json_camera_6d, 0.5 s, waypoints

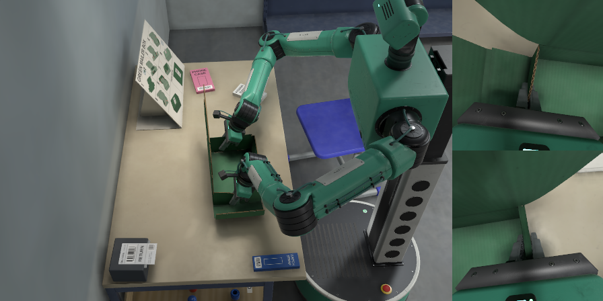R -15 -22 1929, -43 57 69, -9 -79 60, 16. L 25 180 1759, -33 65 68, -3 -73 68, 2. Base. Camera 1441, -3 -68 -74
{"right": {"position": [-0.015, -0.022, 1.929], "rotation": [-0.897, -0.197, -0.396, -0.090, -0.794, 0.601], "gripper": 0.016}, "left": {"position": [0.025, 0.180, 1.759], "rotation": [-0.943, -0.202, -0.265, -0.034, -0.733, 0.680], "gripper": 0.002}, "base": [0.000, 0.000, 0.000]}

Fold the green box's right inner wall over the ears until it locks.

{"right": {"position": [-0.017, -0.021, 1.934], "rotation": [-0.897, -0.218, -0.384, -0.098, -0.750, 0.654], "gripper": 0.009}, "left": {"position": [0.025, 0.185, 1.761], "rotation": [-0.947, -0.190, -0.259, -0.040, -0.730, 0.683], "gripper": 0.000}, "base": [0.000, 0.000, 0.000]}
